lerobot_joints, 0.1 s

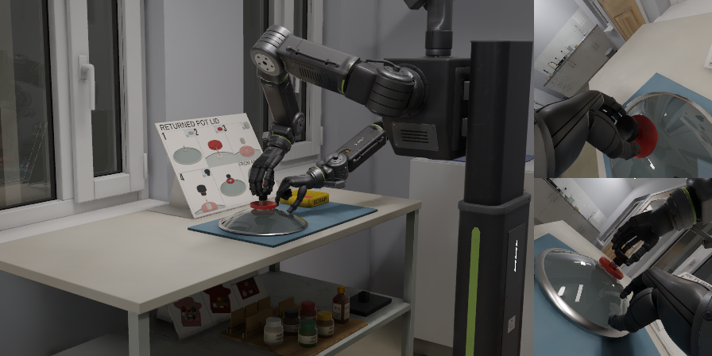R joints 69 33 -110 101 -44 -15 114, 477 47 44, 25 47 -85, 40 75 53, 19, tips 13 17 105, 13 62 105, 5 36 62, -8 34 55, -18 32 50. L joints 111 9 -138 98 98 -81 164, 479 141 106, 0 0 -100, -5 -100 0, 48, tips 12 -9 104, 17 -70 105, 3 -70 106, -10 -70 102, -23 -71 92. Torso joints 674. Base. Camera -732 1701 494, 60 -78 -18, -79 -61 0
{"right_j1.pos": 69.2, "right_j2.pos": 33.3, "right_j3.pos": -110.3, "right_j4.pos": 100.9, "right_j5.pos": -43.7, "right_j6.pos": -14.5, "right_j7.pos": 113.9, "right_grip.pos": 24, "right_thumb_x.pos": 12.8, "right_thumb_y.pos": 17.4, "right_thumb_z.pos": 104.8, "right_index_x.pos": 12.8, "right_index_y.pos": 61.8, "right_index_z.pos": 105.2, "right_middle_x.pos": 5.5, "right_middle_y.pos": 36.2, "right_middle_z.pos": 62.2, "right_ring_x.pos": -8.2, "right_ring_y.pos": 33.7, "right_ring_z.pos": 55.3, "right_little_x.pos": -17.6, "right_little_y.pos": 32.4, "right_little_z.pos": 50.0, "left_j1.pos": 111.2, "left_j2.pos": 9.3, "left_j3.pos": -138.0, "left_j4.pos": 98.2, "left_j5.pos": 98.1, "left_j6.pos": -81.0, "left_j7.pos": 164.4, "left_grip.pos": 60, "left_thumb_x.pos": 12.5, "left_thumb_y.pos": -8.9, "left_thumb_z.pos": 104.5, "left_index_x.pos": 17.3, "left_index_y.pos": -69.8, "left_index_z.pos": 105.5, "left_middle_x.pos": 3.3, "left_middle_y.pos": -69.9, "left_middle_z.pos": 105.5, "left_ring_x.pos": -10.0, "left_ring_y.pos": -69.7, "left_ring_z.pos": 102.3, "left_little_x.pos": -22.9, "left_little_y.pos": -71.3, "left_little_z.pos": 92.0, "t1.pos": 674.2, "forward.pos": 0.0, "left.pos": 0.0, "turn_left.pos": 0.0}

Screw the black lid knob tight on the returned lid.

{"right_j1.pos": 68.5, "right_j2.pos": 33.2, "right_j3.pos": -109.8, "right_j4.pos": 100.5, "right_j5.pos": -44.2, "right_j6.pos": -14.4, "right_j7.pos": 114.0, "right_grip.pos": 25, "right_thumb_x.pos": 13.8, "right_thumb_y.pos": 15.4, "right_thumb_z.pos": 104.8, "right_index_x.pos": 12.7, "right_index_y.pos": 61.7, "right_index_z.pos": 105.1, "right_middle_x.pos": 5.4, "right_middle_y.pos": 36.4, "right_middle_z.pos": 61.6, "right_ring_x.pos": -8.2, "right_ring_y.pos": 33.8, "right_ring_z.pos": 55.3, "right_little_x.pos": -17.4, "right_little_y.pos": 32.3, "right_little_z.pos": 50.1, "left_j1.pos": 111.2, "left_j2.pos": 9.3, "left_j3.pos": -138.1, "left_j4.pos": 98.0, "left_j5.pos": 98.2, "left_j6.pos": -81.0, "left_j7.pos": 164.1, "left_grip.pos": 56, "left_thumb_x.pos": 12.5, "left_thumb_y.pos": -11.9, "left_thumb_z.pos": 104.5, "left_index_x.pos": 17.2, "left_index_y.pos": -67.8, "left_index_z.pos": 105.5, "left_middle_x.pos": 3.3, "left_middle_y.pos": -66.9, "left_middle_z.pos": 105.5, "left_ring_x.pos": -10.0, "left_ring_y.pos": -67.7, "left_ring_z.pos": 102.3, "left_little_x.pos": -22.9, "left_little_y.pos": -70.3, "left_little_z.pos": 92.0, "t1.pos": 674.0, "forward.pos": -0.1, "left.pos": 0.2, "turn_left.pos": 0.0}
